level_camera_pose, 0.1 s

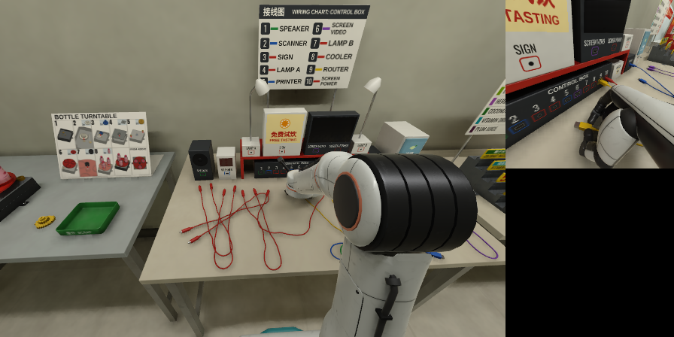R 191 623 668, -26 86 44, 86 0 51, 2, tips 25 49 154, 26 81 157, 9 64 89, -15 60 80, -31 59 72. Base. Head -3 37. Camera 622, 0 60 80, 100 0 0
R548656417474586544586500551002t500500500i500500500m500500500r500500500l500500500 B500500500 E500500

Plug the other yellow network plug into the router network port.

R548651417474585547586498550000t500503498i501495498l501500500
